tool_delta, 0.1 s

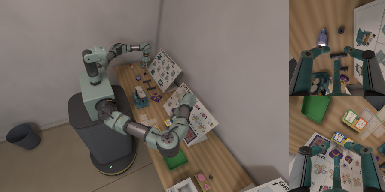R 260 787 468, 0 100 0, -39 0 92, 44, tips 0 -30 146, 26 15 147, -26 15 147. L 46 877 1192, -1 100 -2, 73 2 68, 44, tips 0 30 147, 26 -15 147, -26 -15 147. Base. Camera 1008, 3 75 66, 100 -4 0

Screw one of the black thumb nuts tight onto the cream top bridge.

R500500500500500500501t500501500i500500500m500500500 L529535535498501494501t500500500i500500500m500500500 B500500500
